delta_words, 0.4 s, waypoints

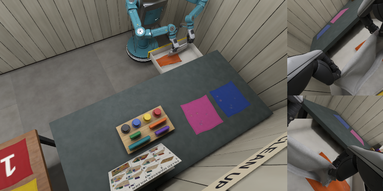R 369 1222 1064, 1 100 0, 48 0 -88, 0, tips 16 32 124, 21 46 124, 5 46 125. L 525 1213 1170, 0 100 0, -48 0 88, 0, tips 14 -38 122, 21 -44 123, 4 -48 124. Base. Camera 2016, 5 91 42, 100 -6 0

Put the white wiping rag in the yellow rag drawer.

R right 2 down 25 near 6 tipaway 0t503533486i498481489m500490494 L right 8 down 28 near 17 cw 1t505475489i498516491m501507495 B500500500
